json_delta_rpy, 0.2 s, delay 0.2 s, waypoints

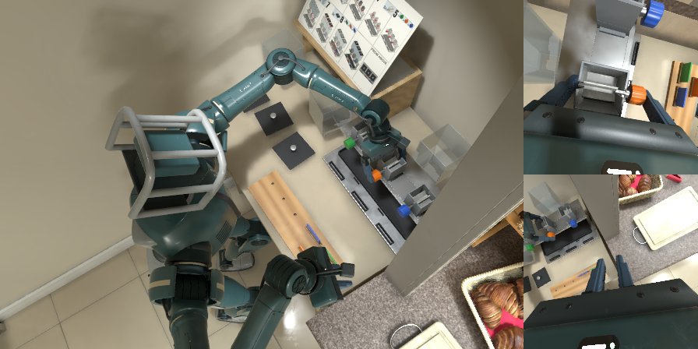R 420 -216 443, 56 14 -82, 25 -97 1, 20. L 601 162 180, 22 -41 -89, -87 -49 1, 110. Base. Camera 342 -406 1392, -9 42 -90, 99 -1 -11

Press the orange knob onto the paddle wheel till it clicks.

{"right": {"position": {"x": -0.4, "y": 0.2, "z": -0.8}}, "left": {"position": {"x": 0.0, "y": 0.2, "z": -0.8}, "rotation": {"roll": 0.5, "pitch": -0.4, "yaw": 0.7}, "grip": 0.64}, "base": {"forward": 0.1, "left": -0.1, "turn_left": 0.0}}
